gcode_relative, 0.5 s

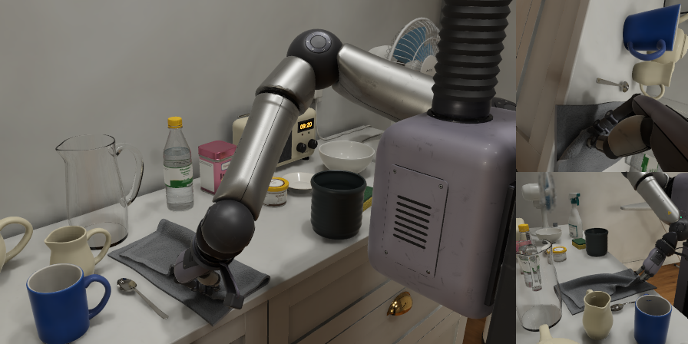R 362 134 35, 19 -57 -80, 80 56 -21, 0, tips 10 29 105, 18 40 105, 5 41 105, -10 38 102. Camera -201 529 516, 69 -62 -38, -67 -74 0

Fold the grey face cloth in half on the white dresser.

M100 (thumb) -3.9 -26.0 17.1
M100 (index) 1.8 23.4 11.1
M100 (middle) -0.6 16.5 6.0
M100 (ring) -1.5 14.1 2.0
